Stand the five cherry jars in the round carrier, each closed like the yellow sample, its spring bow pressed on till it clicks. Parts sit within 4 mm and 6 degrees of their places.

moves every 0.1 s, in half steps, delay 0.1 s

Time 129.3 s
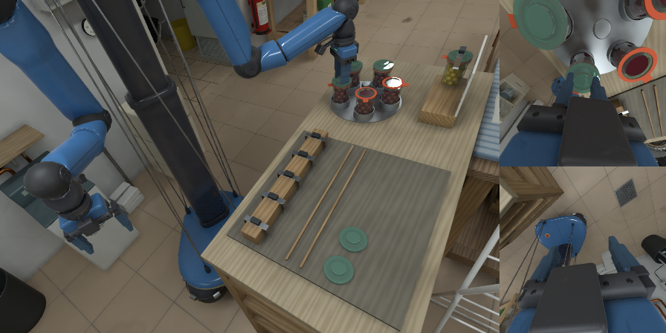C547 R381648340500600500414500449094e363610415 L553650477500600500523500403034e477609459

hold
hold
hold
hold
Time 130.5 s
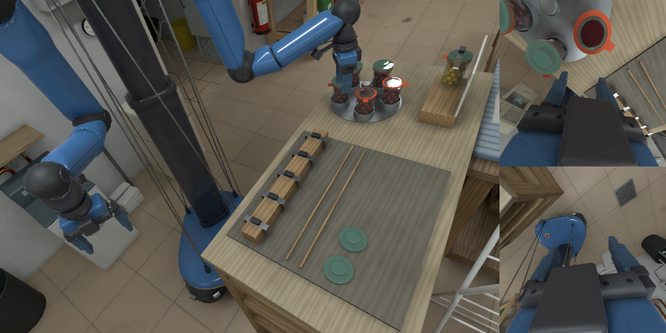C547 R381648340500600500414500449094e363610415 L549644453502600501502501400056e473610455

L484520393498526504500
L483520395499528501500
L483520395497528500500
L484522393497528500500
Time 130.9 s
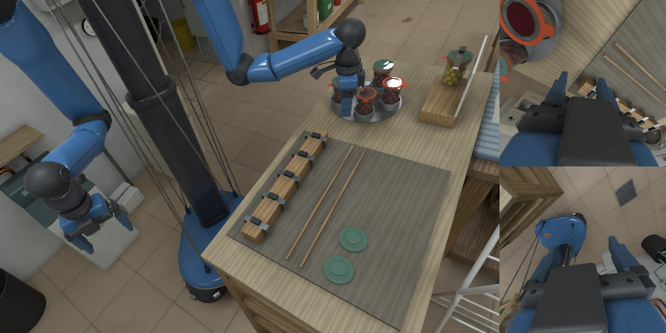C547 R381648340500600500414500449094e363610415 L546649430500600501481501402056e471610452

L486520392500528500500
L486520392500526500500
L484520393499526501500
L484520393497528500500
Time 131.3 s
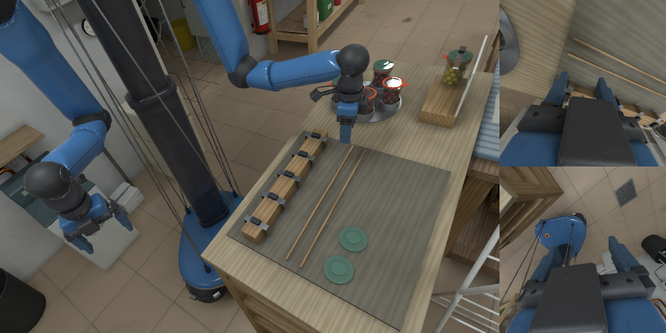C547 R381648340500600500414500449094e363610415 L542653407500600501461501408056e474609447

L484520393497528500500
L484520393497528500500
L486518392499528501500
L486518392500526500500
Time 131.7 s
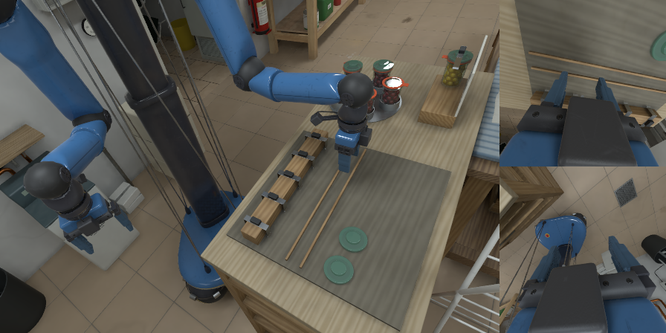C547 R381648340500600500414500449094e363610415 L539657386500600500445500417056e479607438

L484520391499526499500
L484520393497528500500
L484518393499528501500
L486518395499526501500
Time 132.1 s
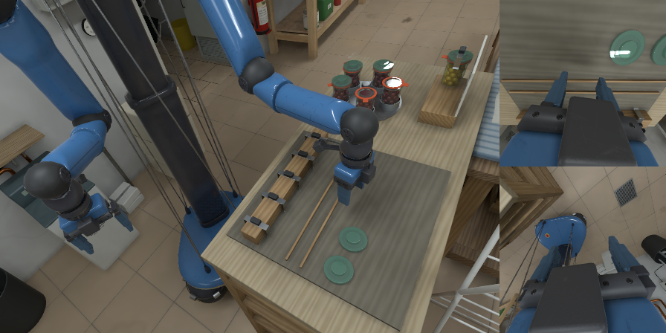C547 R381648340500600500414500449094e363610415 L535662363500600500429500430056e484602424

L487516408499524499500
L489516422499520499500
L493516443497514500500
L497514465497510500500
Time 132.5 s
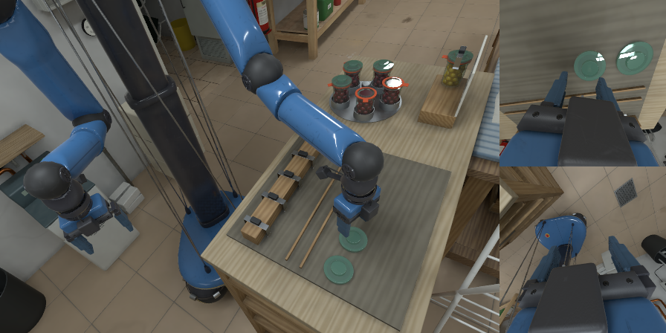C547 R381648340500600500414500449094e363610415 L532666341500600501417500445056e489592408

L499512484
L500508497
L500504500
hold
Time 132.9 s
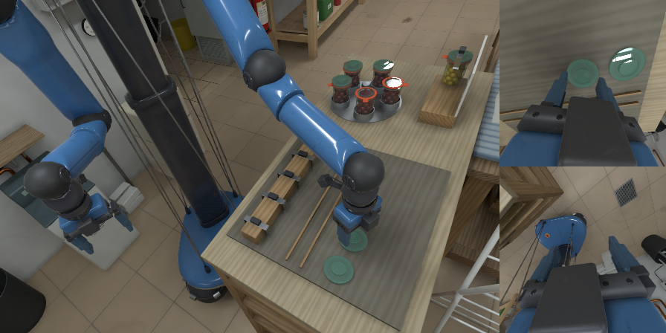C547 R381648340500600500414500449094e363610415 L531669337500600500415500448056e491588403

hold
L499508501
L500516503
L501518501
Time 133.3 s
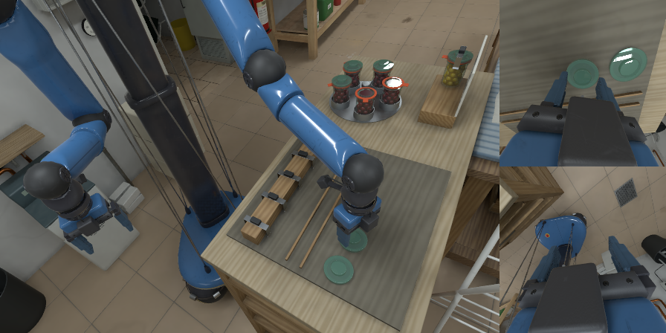C547 R381648340500600500414500449094e363610415 L531670338500600500415500448056e491588403

L500514500500500500460
L500510500500500500460
L500506500500500500460
hold
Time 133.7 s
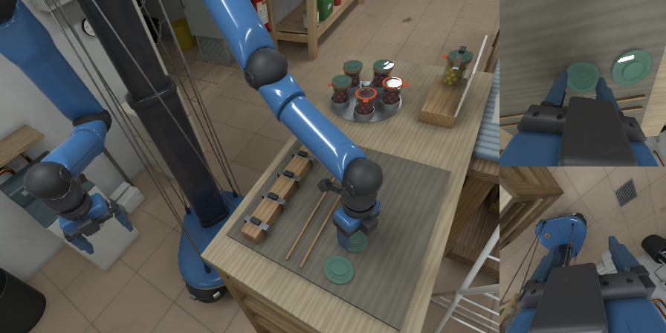C547 R381648340500600500414500449094e363610415 L531673338500600500415500448056e492586402

hold
L500500500500500500460
L500500500500500500465
hold
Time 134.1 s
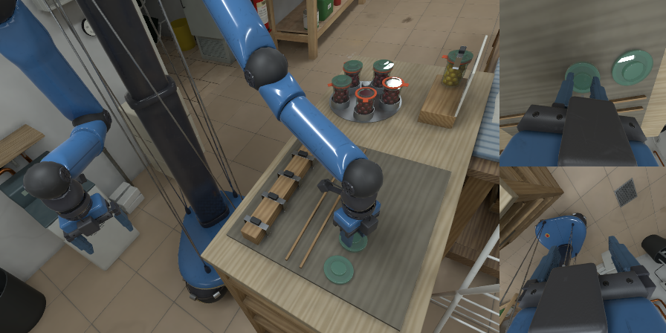C547 R381648340500600500414500449094e363610415 L531673338500600500415500448034e492586401

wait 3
L501484504
L505466511500498500500
L517452536500490500500
L529446563500484500500
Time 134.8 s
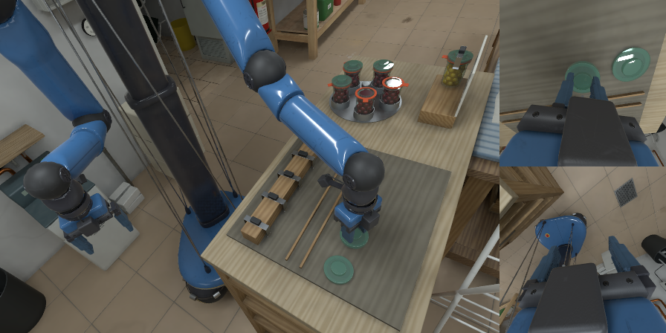C547 R381648340500600500414500449094e363610415 L532668339500600500416500446034e491588404

L539458584501480501500
L544472596501478501500
L547480599500476500500
L547482599501476499500
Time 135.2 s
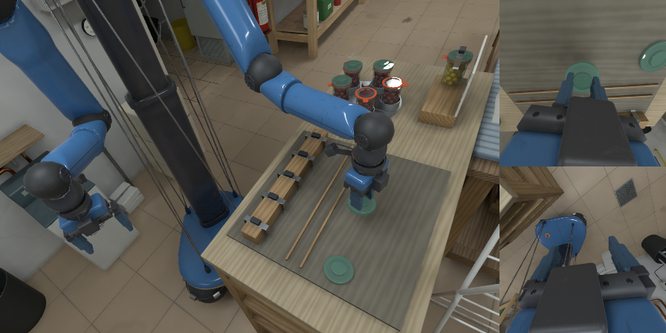C547 R381648340500600500414500449094e363610415 L540661355500600499424499435034e490597417

L547484599503476500500
L547484599501474501500
L547484599500474500500
L548484597501476499500
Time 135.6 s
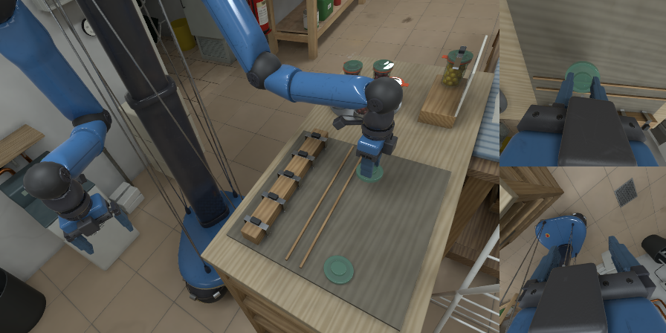C547 R381648340500600500414500449094e363610415 L552656380500600499439499421034e490602429

L547484599503476500500
L547484599500476500500
L547484599500476500500
L547484596501476499500
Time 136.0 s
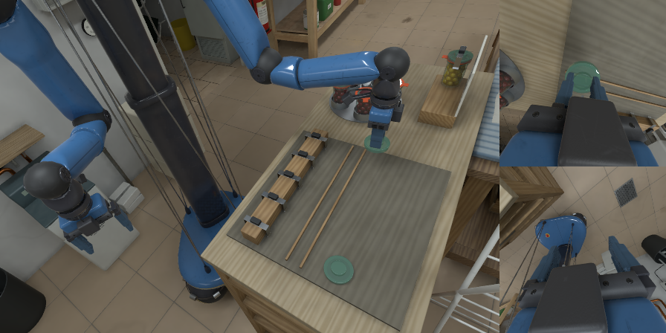C547 R381648340500600500414500449094e363610415 L562653402500600499455499411034e491603437

L547482596501476499500
L547482599501476501500
L547482599501476501500
L547484596501476499500
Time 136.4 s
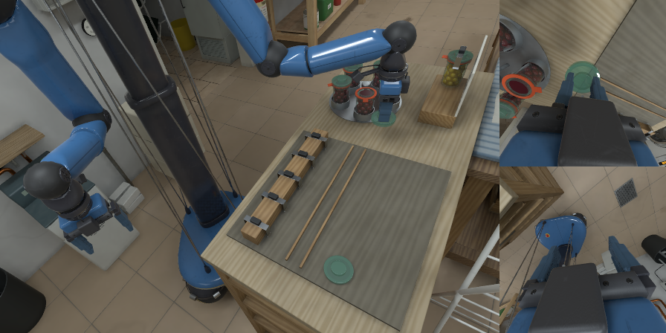C547 R381648340500600500414500449094e363610415 L573649423499600500472499404034e496602444

L546484597501476499500
L546482597500476500500
L546482597500476500500
L547484596501478499500
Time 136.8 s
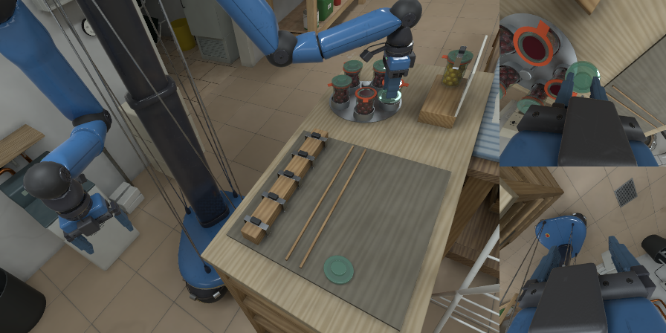C547 R381648340500600500414500449094e363610415 L583646445500600499490499400034e503599450

L543488586501480499500
L535494572501482499500
L523504550501488499500
L513512529500492500500
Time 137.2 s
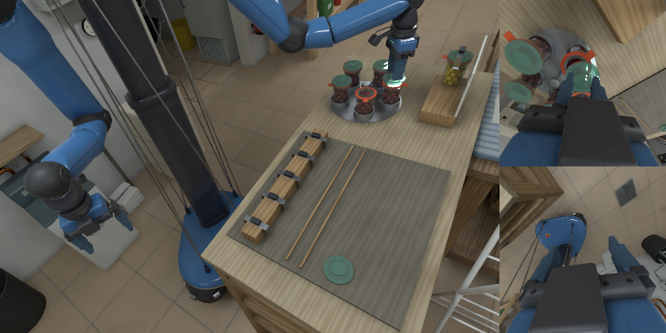C547 R381648340500600500414500449094e363610415 L591644461500600500504500400034e512594457

L507512513
L500508503
hold
hold
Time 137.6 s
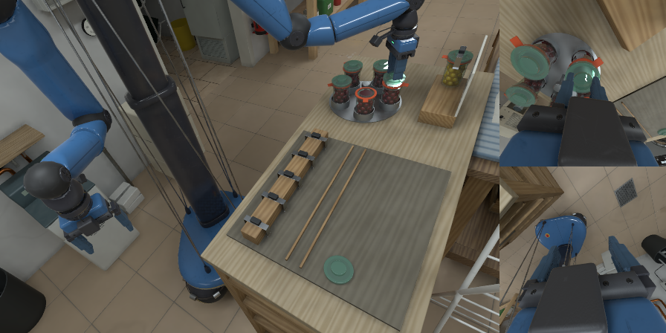C547 R381648340500600500414500449094e363610415 L593647465500600500507500400034e514593459

hold
L500508500
L500518500
L500516497
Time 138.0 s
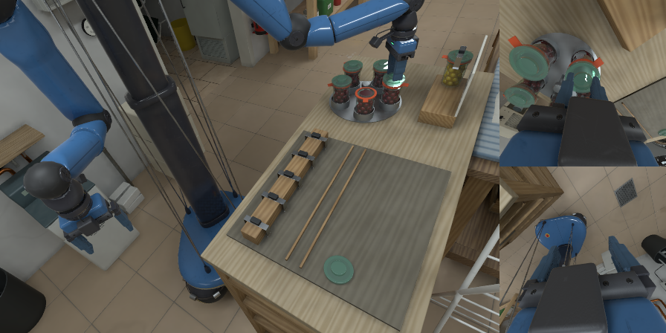C547 R381648340500600500414500449094e363610415 L593648465500600500507500400034e513593459

L499510499500500500522
hold
hold
L500500500
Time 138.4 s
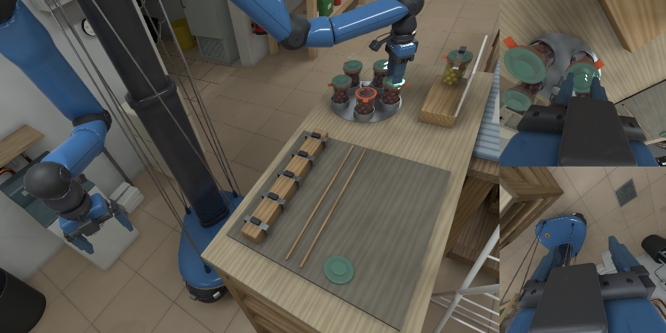C547 R381648340500600500414500449094e363610415 L593650465500600500507500400034e513593459

hold
hold
hold
hold
L497484497
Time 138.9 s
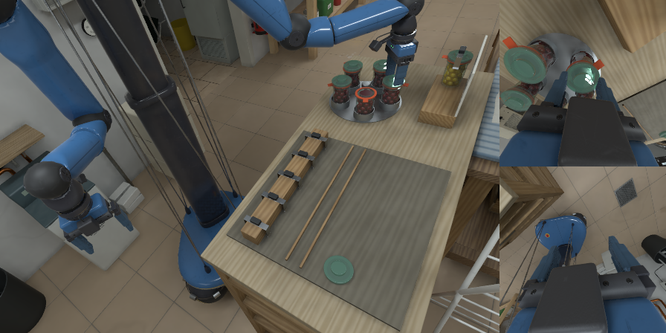C547 R381648340500600500414500449094e363610415 L593650465500600500507500400056e513593459

L493468487501504499500
L478466460501510499500
L465474431500516497500
L457490414500520497500
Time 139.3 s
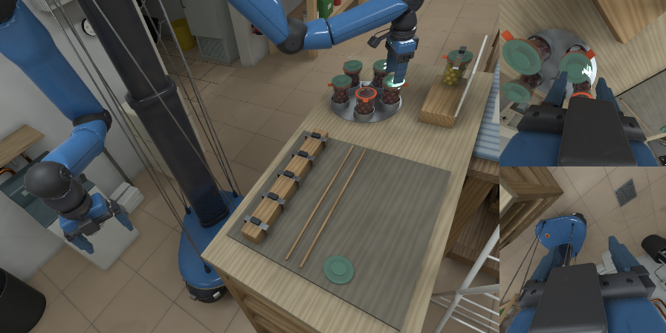C547 R381648340500600500414500449094e363610415 L590644459501600500502500400056e511595457

L453506407500522497500
L452514405499524499500
L453514407499524499500
L453516407499522499500
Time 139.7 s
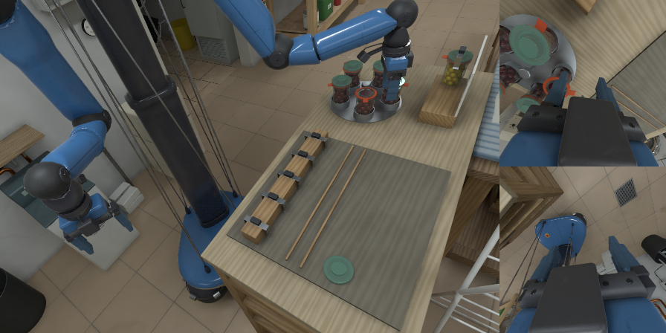C547 R381648340500600500414500449094e363610415 L580646438503600500485500401056e501601450

L453516407497522497500
L453516407499524496500
L452516405499524496500
L452516405499522499500
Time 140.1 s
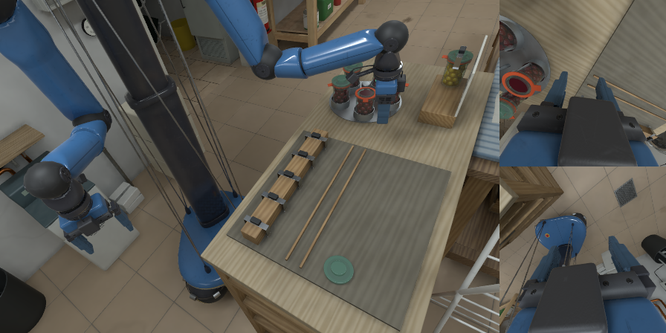C547 R381648340500600500414500449094e363610415 L569649417506600499467501405056e492604444

L453514404499522499500
L453514404497524497500
L453516407497524497500
L453516407497522497500
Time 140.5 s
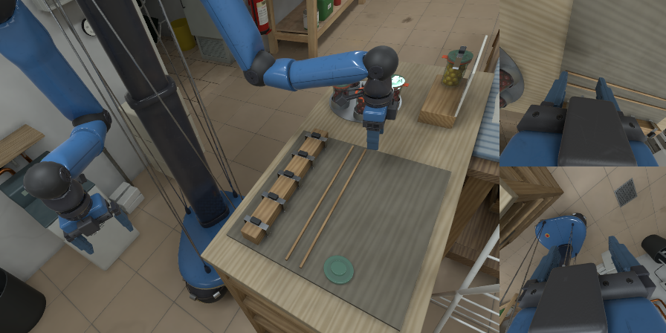C547 R381648340500600500414500449094e363610415 L558653396508600497451501413056e487605439

L452514405496522498500
L452514405496524498500
L452516405497524497500
L452516405497522497500
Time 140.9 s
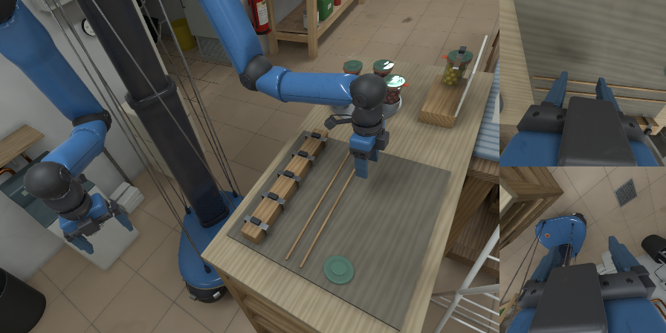C547 R381648340500600500414500449094e363610415 L548656375509599494437500423056e484605433

L453514404496522498500
L453514404496524498500
L452514405496524498500
L452514405496522498500
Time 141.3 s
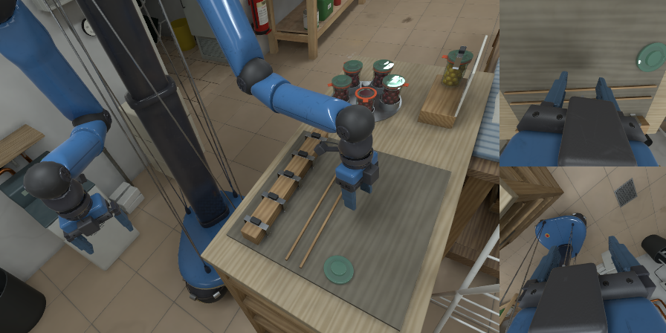C547 R381648340500600500414500449094e363610415 L537660354509599490424500435056e483602425

L452514405496522498500
L452514405497524497500
L454514408499524499500
L458512418497520500500
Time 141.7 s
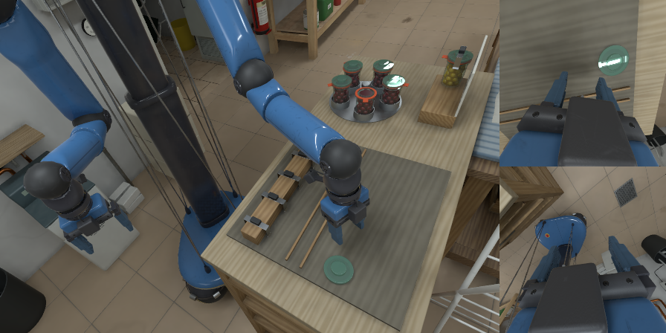C547 R381648340500600500414500449094e363610415 L526663333508599487414501449056e483597412

L466512433496516498500
L477512453497512500500
L487512471497508500500
L493510487
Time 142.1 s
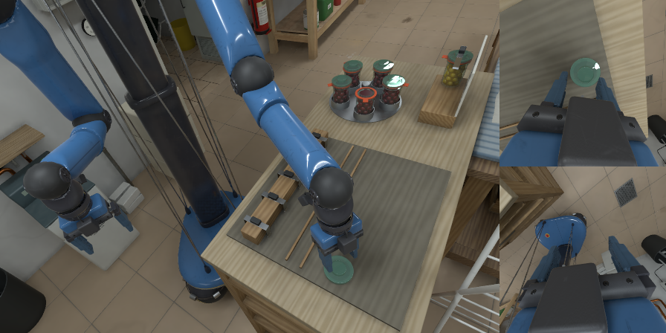C547 R381648340500600500414500449094e363610415 L519666320507599485409500459056e483589400

L497508497
L500504500
hold
hold
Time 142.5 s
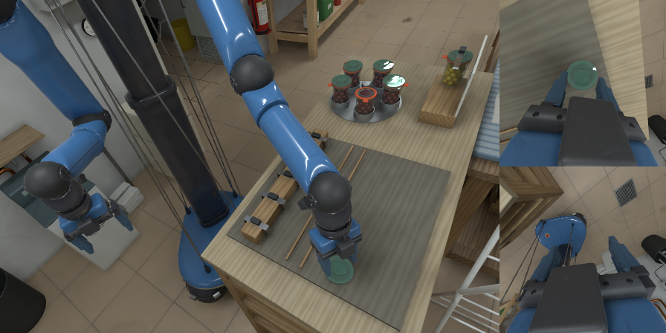C547 R381648340500600500414500449094e363610415 L519668319507598484408500460056e484587399

hold
L501510501
L500518503
L499518501
L500516500500500500460
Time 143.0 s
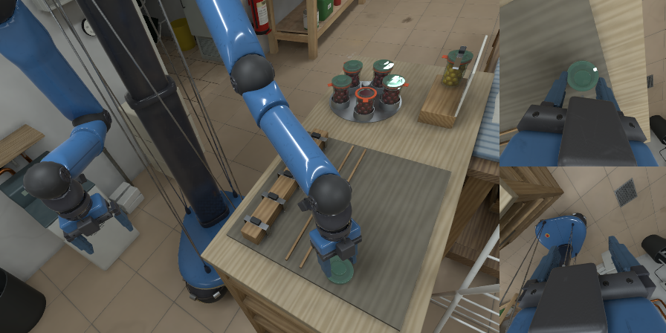C547 R381648340500600500414500449094e363610415 L519670319507598484408500460056e484586398

L500512500500500500460
L500508500500500500460
hold
L500498500500500500460
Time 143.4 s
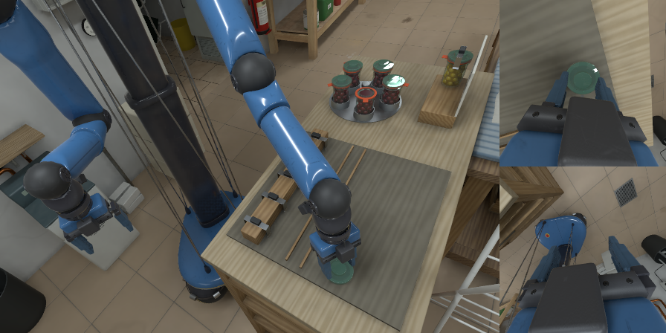C547 R381648340500600500414500449094e363610415 L519673319507598484408500460046e485585396

L499500501500500500465
L500500500
hold
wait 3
L501482504500498500500
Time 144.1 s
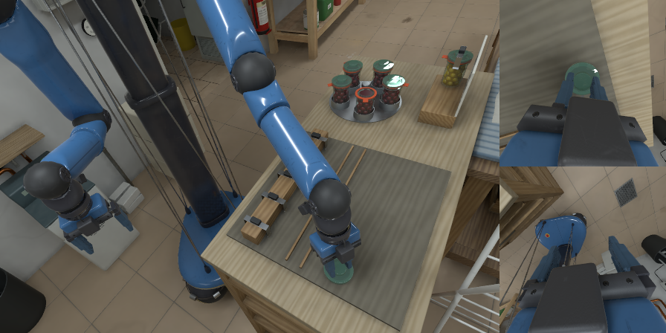C547 R381648340500600500414500449094e363610415 L519673319507598484408500460034e485585396

L505464514500496500500
L515456539500490500500
L522454564500484500500
L530462587501480501500
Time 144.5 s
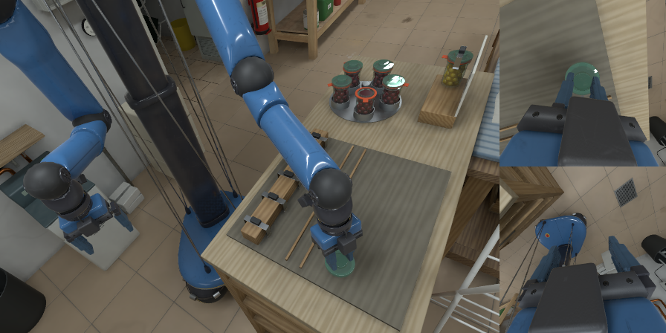C547 R381648340500600500414500449094e363610415 L520667323508598484410500456034e483591403

L537474600501476501500
L538482604500474500500
L538484607501474499500
L538484607501474499500
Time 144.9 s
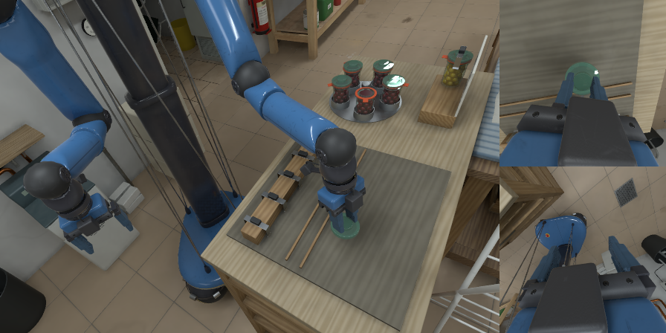C547 R381648340500600500414500449094e363610415 L528660343510598485419499442034e480601420

L540484606500474500500
L540484606501474501500
L538484607503474500500
L538484607501474499500
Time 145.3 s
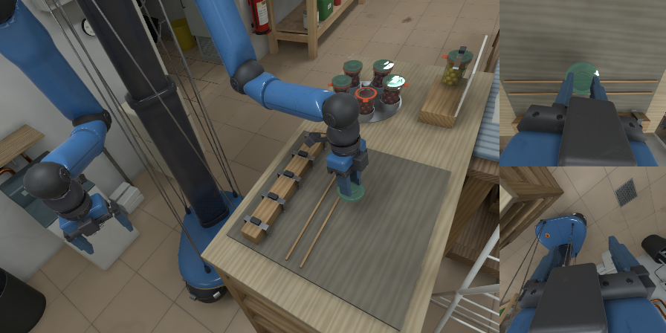C547 R381648340500600500414500449094e363610415 L536656366512598487432499427034e477607434

L540486606501474499500
L540486606501474501500
L538484607501474501500
L538484607501474499500
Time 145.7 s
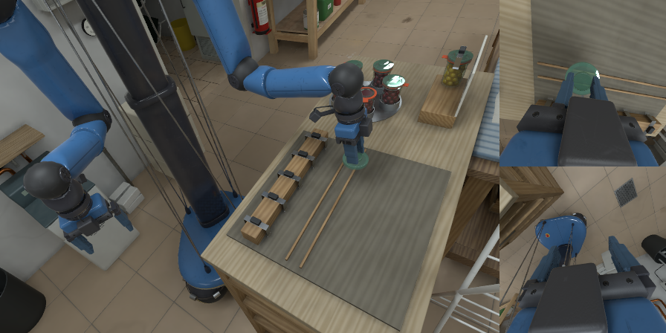C547 R381648340500600500414500449094e363610415 L545653389514598490447499415034e474609443

L538484607501474499500
L540484606501472499500
L540484606501472499500
L538484607501474501500
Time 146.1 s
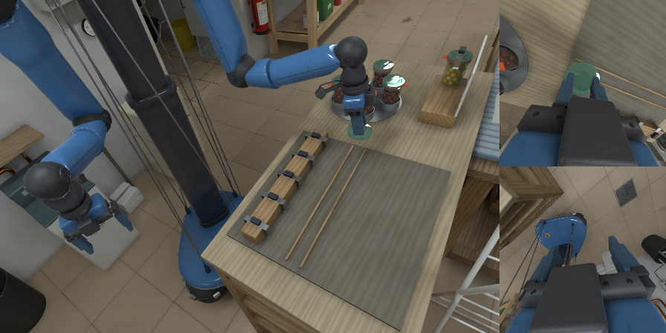C547 R381648340500600500414500449094e363610415 L553649413516598493465499406034e473610449

L540484609501474501500
L540484609501474499500
L537484606501474499500
L536486596501476499500
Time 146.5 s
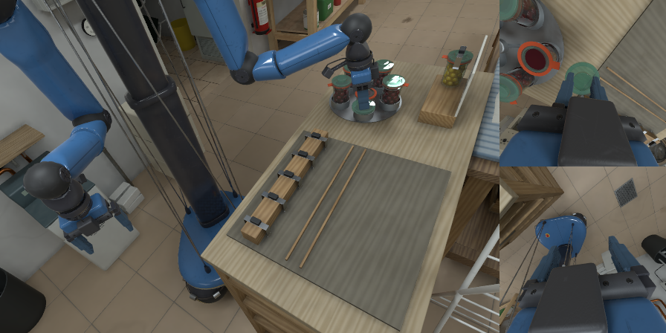C547 R381648340500600500414500449094e363610415 L560646433517599496482499402034e476609452

L532492586501480501500
L524502563501484501500
L516512540501490499500
L508512520501496499500
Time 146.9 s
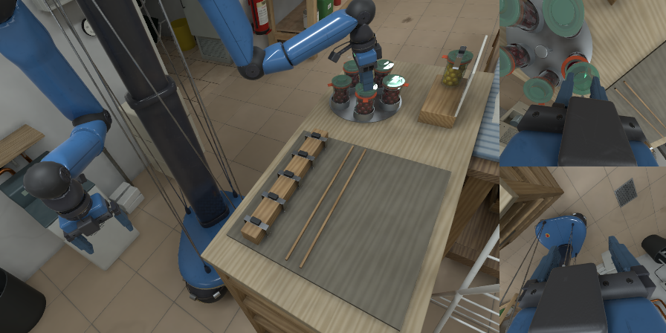C547 R381648340500600500414500449094e363610415 L568644454517599499499499400034e481608455

L501508507
L500504500
hold
hold
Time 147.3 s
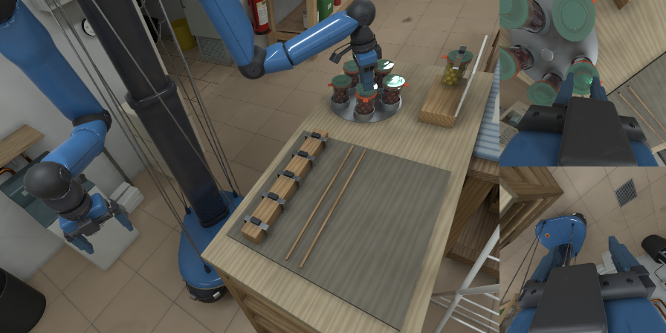C547 R381648340500600500414500449094e363610415 L569647457517599500501500400034e481608455

L500508500
L499518499500498500500
L499516499
L500508500500500500522
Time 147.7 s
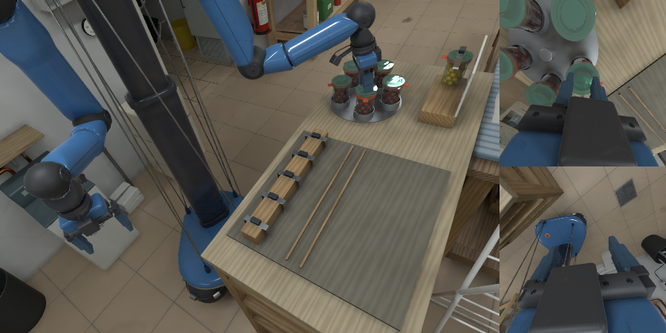C547 R381648340500600500414500449094e363610415 L569649456517599500502500400034e481608455

hold
L500500500
hold
hold
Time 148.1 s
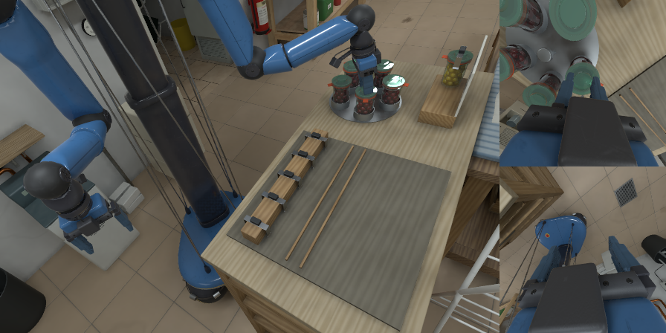C547 R381648340500600500414500449094e363610415 L569650456517599500502500400041e481608455

hold
hold
hold
L494486497500502500500
L485472490500506500484
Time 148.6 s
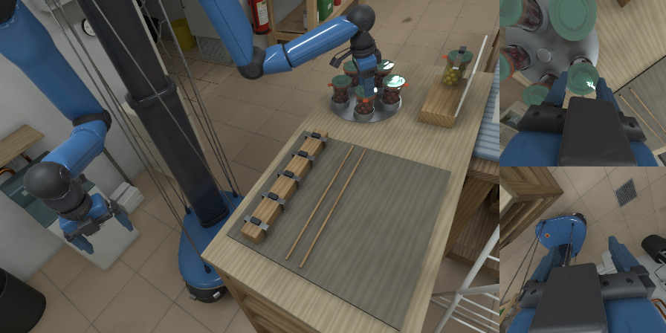C547 R381648340500600500414500449094e363610415 L569650456517599500502500400056e481608455

L460470472500516503500
L433478456500524508500
L419496447501530510500
L414514441501532510500
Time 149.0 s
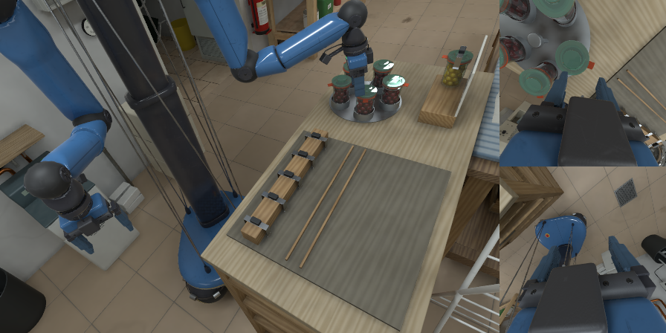C547 R381648340500600500414500449094e363610415 L558644449514599499488500401056e475609454

L414528441501532510500
L417536444501532510500
L418538446503532509500
L419536447503532509500
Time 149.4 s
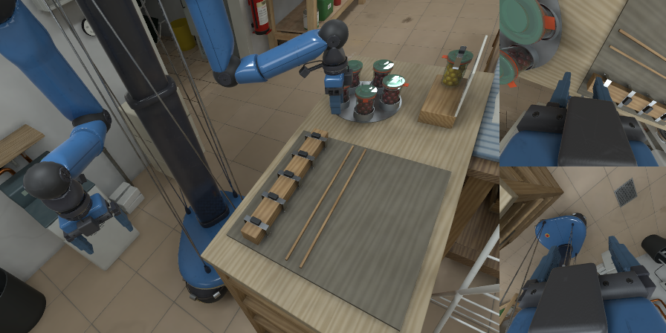C547 R381648340500600500414500449094e363610415 L539651437506600498464501407040e462611454

L428534453503528509500
L442530462501522507500
L458526473501516504500
L475520485500510503500
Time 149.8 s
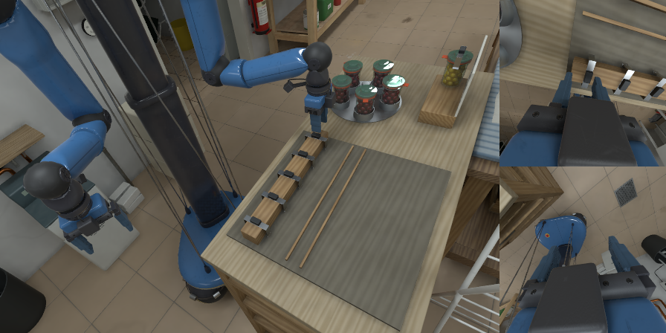C547 R381648340500600500414500449094e363610415 L525658427501600500446500416040e452611458

L490514493
L499510499
hold
hold
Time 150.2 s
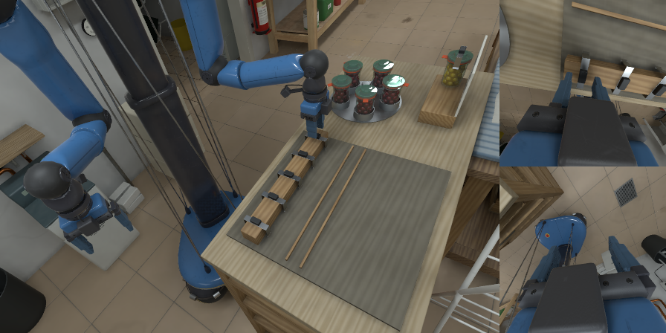C547 R381648340500600500414500449094e363610415 L523661426500600500444500417040e450610459

hold
L500508500
L500518500
L500520500
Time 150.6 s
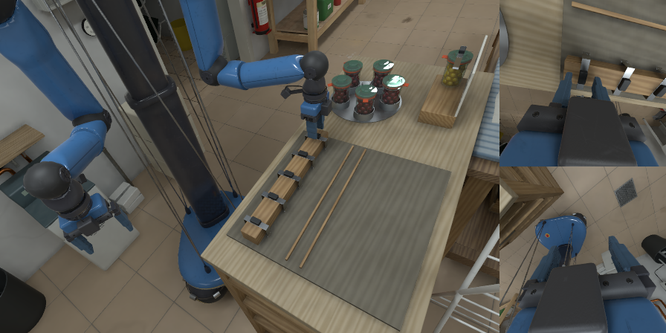C547 R381648340500600500414500449094e363610415 L523662426500600500444500417040e450610459

L500516500500502500460
L500512500
L500508500
hold
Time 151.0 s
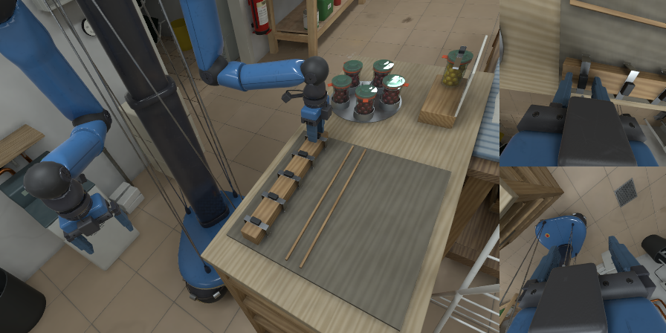C547 R381648340500600500414500449094e363610415 L523665426500600500443500418032e450610459

hold
hold
hold
L500482503500500497500
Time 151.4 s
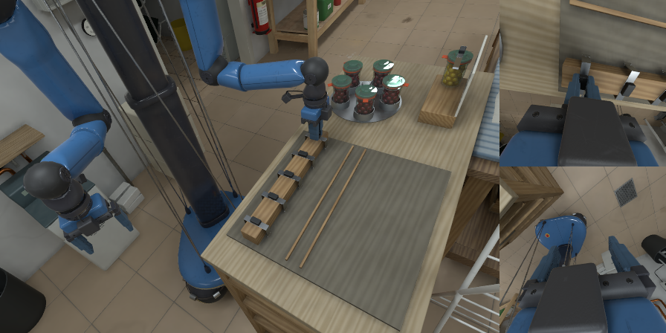C547 R381648340500600500414500449094e363610415 L523666426500600500443500418015e450610459

L503464506499500496500
L517444517497502494500
L532430533499504493500
L547432547500506494500
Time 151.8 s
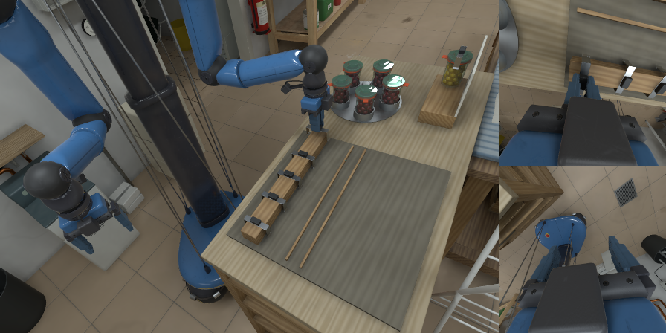C547 R381648340500600500414500449094e363610415 L525656429504600498442501418015e449610459

L559442557500508494500
L568452563503508494500
L570456566504508493500
L572458567504510493500
